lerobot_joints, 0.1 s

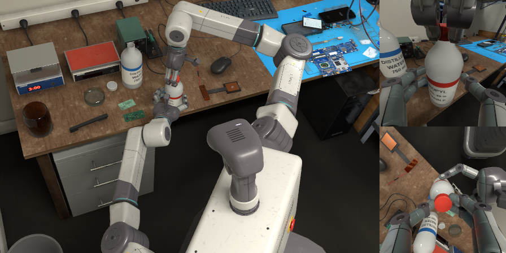R joints 56 91 -34 105 -88 99 101, 462 -479 208, 0 -1 -100, -6 100 -1, 23, tips 0 -22 145, 12 19 146, -12 19 146. L joints 66 -18 -79 57 -109 17 -113, 460 -468 123, 18 -94 -29, -98 -19 1, 61, tips 0 41 146, 12 -38 147, -12 -37 146. Torso joints 173. Camera 105 475 1401, 16 -54 -82, -92 -39 8
{"right_j1.pos": 56.5, "right_j2.pos": 90.8, "right_j3.pos": -34.4, "right_j4.pos": 104.8, "right_j5.pos": -87.8, "right_j6.pos": 99.0, "right_j7.pos": 100.9, "right_grip.pos": 18, "right_thumb_x.pos": 0.0, "right_thumb_y.pos": -21.6, "right_thumb_z.pos": 144.9, "right_index_x.pos": 11.5, "right_index_y.pos": 18.9, "right_index_z.pos": 146.1, "right_middle_x.pos": -11.5, "right_middle_y.pos": 18.7, "right_middle_z.pos": 146.1, "left_j1.pos": 66.1, "left_j2.pos": -18.5, "left_j3.pos": -78.7, "left_j4.pos": 57.3, "left_j5.pos": -109.2, "left_j6.pos": 16.9, "left_j7.pos": -112.9, "left_grip.pos": 49, "left_thumb_x.pos": 0.0, "left_thumb_y.pos": 40.9, "left_thumb_z.pos": 145.8, "left_index_x.pos": 11.5, "left_index_y.pos": -37.7, "left_index_z.pos": 146.5, "left_middle_x.pos": -11.5, "left_middle_y.pos": -37.3, "left_middle_z.pos": 146.5, "t1.pos": 173.3}

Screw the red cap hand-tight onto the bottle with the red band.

{"right_j1.pos": 56.6, "right_j2.pos": 90.5, "right_j3.pos": -34.2, "right_j4.pos": 105.1, "right_j5.pos": -87.7, "right_j6.pos": 99.4, "right_j7.pos": 101.3, "right_grip.pos": 7, "right_thumb_x.pos": 0.0, "right_thumb_y.pos": 7.9, "right_thumb_z.pos": 130.7, "right_index_x.pos": 11.5, "right_index_y.pos": -7.5, "right_index_z.pos": 134.5, "right_middle_x.pos": -11.5, "right_middle_y.pos": -6.6, "right_middle_z.pos": 135.3, "left_j1.pos": 66.0, "left_j2.pos": -18.5, "left_j3.pos": -78.7, "left_j4.pos": 57.2, "left_j5.pos": -109.2, "left_j6.pos": 16.9, "left_j7.pos": -112.9, "left_grip.pos": 35, "left_thumb_x.pos": 0.0, "left_thumb_y.pos": 41.9, "left_thumb_z.pos": 145.8, "left_index_x.pos": 11.5, "left_index_y.pos": -38.7, "left_index_z.pos": 146.5, "left_middle_x.pos": -11.5, "left_middle_y.pos": -25.4, "left_middle_z.pos": 146.5, "t1.pos": 173.4}
